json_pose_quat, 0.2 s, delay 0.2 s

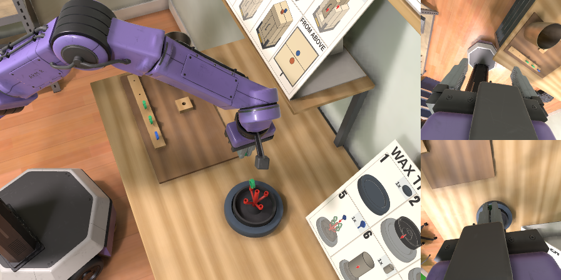R 416 -614 131, 5 14 -99, 92 -40 -1, 7. L 462 -52 309, 0 0 -100, 0 -100 0, 94. Base. Camera -30 -946 1010, 39 39 -84, 71 -71 0
{"right": {"position": [0.416, -0.614, 0.131], "rotation": [0.044, -0.833, -0.548, -0.061], "gripper": 0.007}, "left": {"position": [0.462, -0.052, 0.309], "rotation": [0.001, 1.000, 0.001, 0.000], "gripper": 0.094}, "base": [0.000, 0.000, 0.000]}

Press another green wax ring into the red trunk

{"right": {"position": [0.395, -0.702, 0.136], "rotation": [0.040, -0.833, -0.548, -0.060], "gripper": 0.000}, "left": {"position": [0.461, -0.052, 0.309], "rotation": [0.000, 1.000, 0.001, 0.000]}}
